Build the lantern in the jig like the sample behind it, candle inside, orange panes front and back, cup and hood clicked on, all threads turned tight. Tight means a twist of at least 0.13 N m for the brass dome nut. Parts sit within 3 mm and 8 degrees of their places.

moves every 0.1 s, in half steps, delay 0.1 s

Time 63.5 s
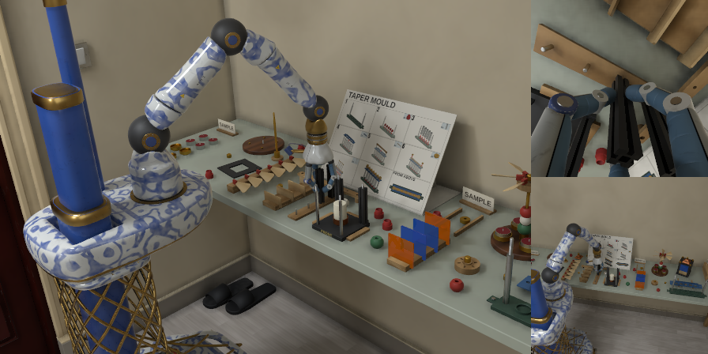C525 R527710673499600500576501565014t500488645i515508645m486507646e473588660

Rm517492490
hold
R500498500
R499490499502500496500
R497480497503500495500
R497462497
R500444500501500499500
R501418501i483493491m518492490
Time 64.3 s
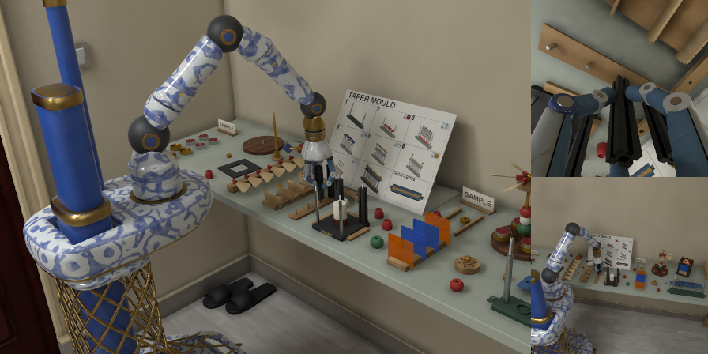C525 R527704673502600501576498565014t500488645i515508645m486507646e468584658

R500400497500498500500
R499396490499486501500
R498404477499472501500
R497426460499448501500
R496450442499428501500
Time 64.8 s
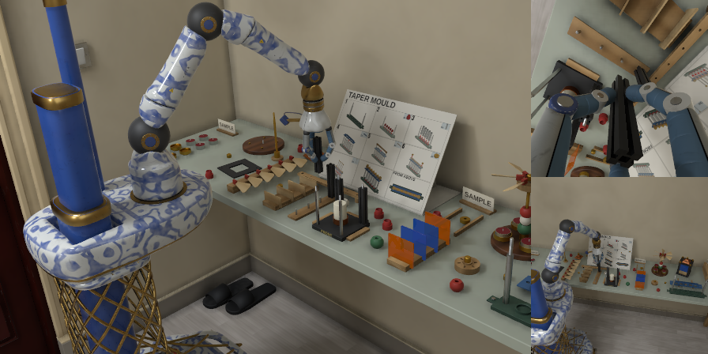C525 R526679670502600501566498576014t500488645i515508645m486507646e457574652

R497476430500412503500
R494494425500402503500
R495502422499398501500i482494491
R495502422499400501500
R496502429499408501500
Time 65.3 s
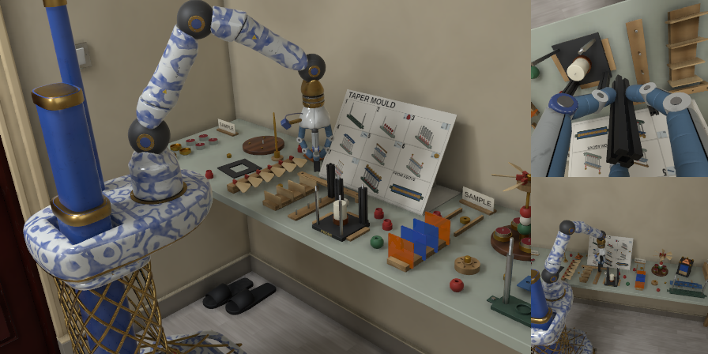C525 R524675651500600502487498599014t500488645i515508645m486507646e455572641

R497502436500418500500
R497502454500440500500
R497500470500460500500
R498500486500480500500
Rm519493490
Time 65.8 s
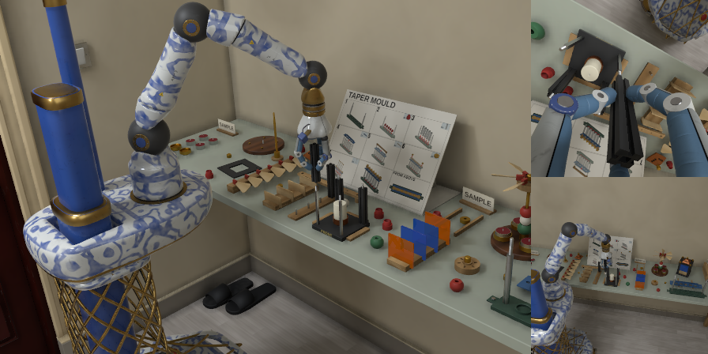C525 R523675638498600502435498576014t500488645i515509645m486507646e454573635

hold
hold
R501508501501498501500
R501514501
R500516500
